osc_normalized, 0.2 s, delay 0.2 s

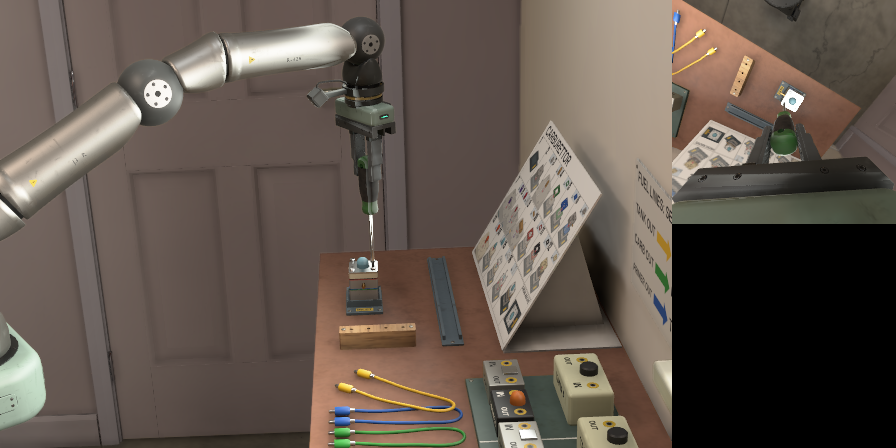R 735 -74 255, 1 0 -100, 2 100 0, 33. Base. Camera -308 -1557 845, 51 78 -35, 82 -56 -5

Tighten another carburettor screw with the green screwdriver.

[0.007, 0.005, 0.000, 0.005, -0.001, -0.686, 0.51, 0.000, 0.000, 0.000]
